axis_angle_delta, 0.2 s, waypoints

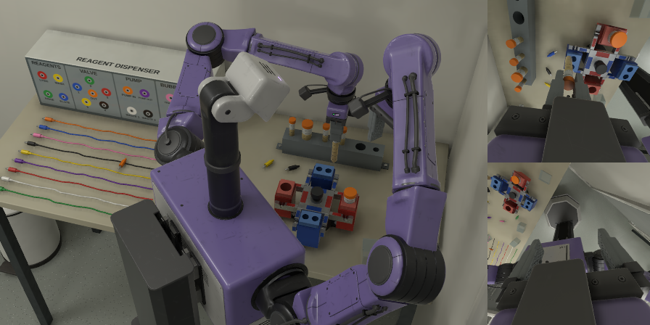R 332 -131 560, 0 0 -100, 0 -100 0, 94. L 485 214 244, 1 0 -100, -72 -69 -1, 19. Base. Camera -307 -727 1414, 33 60 -72, 87 -50 -2

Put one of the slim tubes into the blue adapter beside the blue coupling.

right position: 0.1 0.0 0.0
left position: -1.6 -0.3 -0.6; rotation: -0.16 0.99 -0.01 0.6; gripper: 1.1
base: 0.0 0.0 0.0
